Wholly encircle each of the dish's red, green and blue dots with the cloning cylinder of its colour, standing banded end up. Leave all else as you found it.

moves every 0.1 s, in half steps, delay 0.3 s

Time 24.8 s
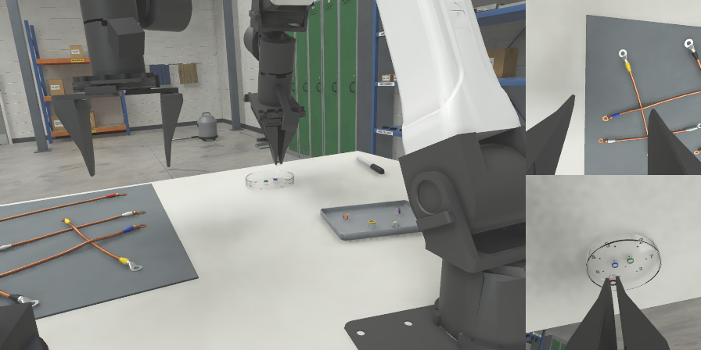C515 R506541410489594532405499470007 L465524345501600500402501479075

hold
R498502502
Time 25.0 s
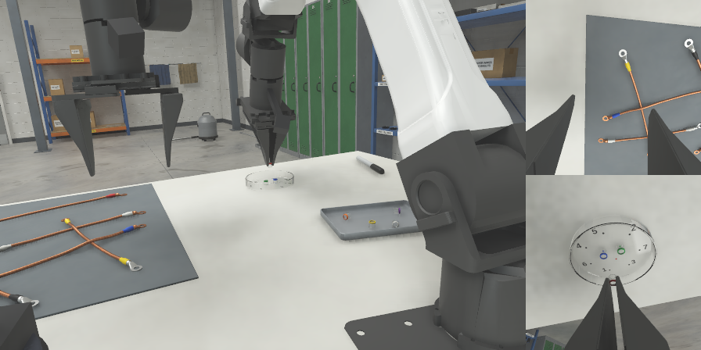C515 R502543415488594531406499467007 L465524345501600500402501479075

hold
R498502502
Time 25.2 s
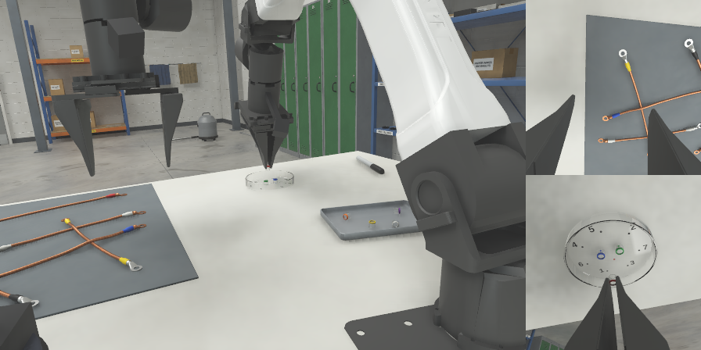C515 R502544415488594531406499465007 L465524345501600500402501479075

R496506500
R494512497
R494518497
R496520498
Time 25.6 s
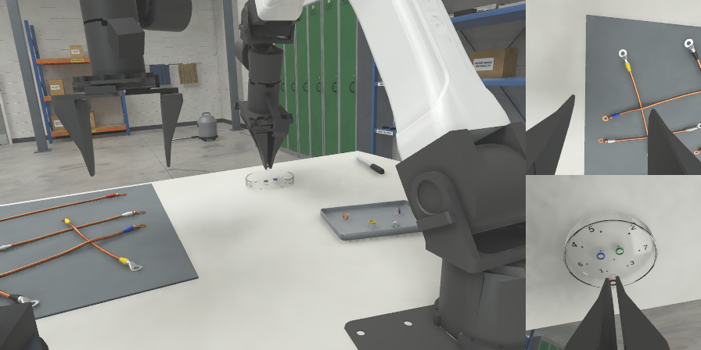C515 R502544416488594531406499465007 L465524345501600500402501479075

R496518498
R498514498
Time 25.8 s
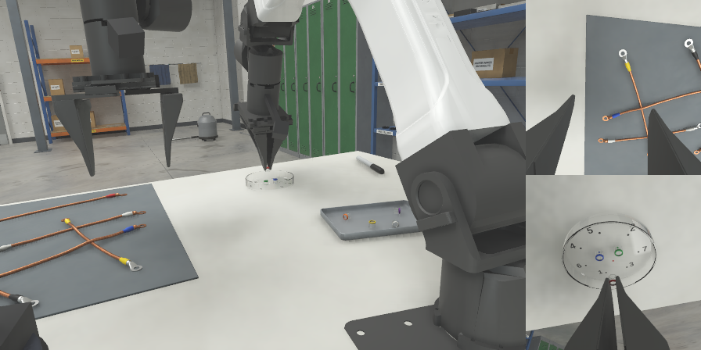C515 R501545415488594531406499465007 L465524345501600500402501479075

hold
hold
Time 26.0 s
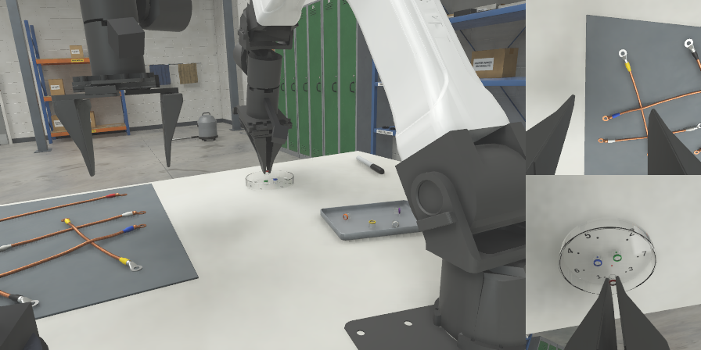C515 R501547415488594531406499465007 L465524345501600500402501479075

R498504500
hold
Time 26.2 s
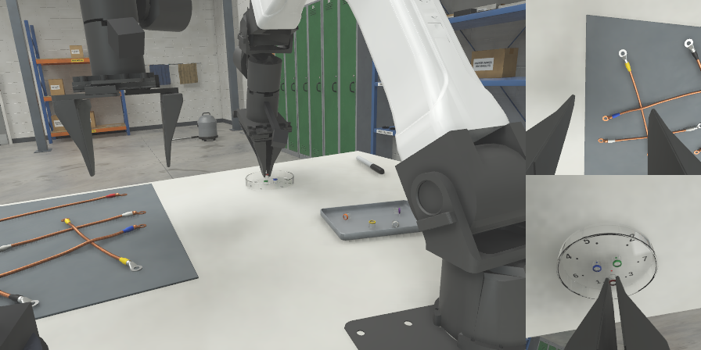C515 R501548415488594531406499465007 L465524345501600500402501479075

hold
R500506500
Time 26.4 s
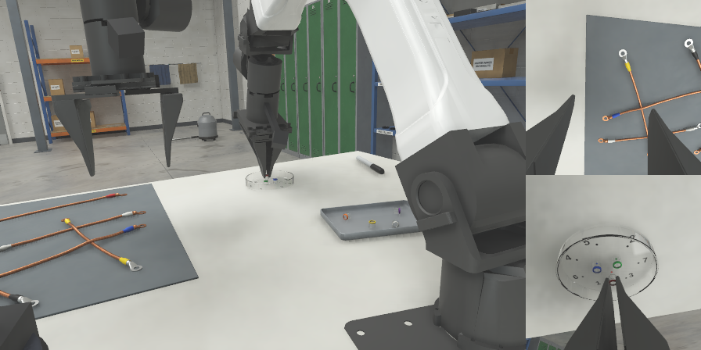C515 R501548415488594531406499465007 L465524345501600500402501479075

R500510500
R498510498
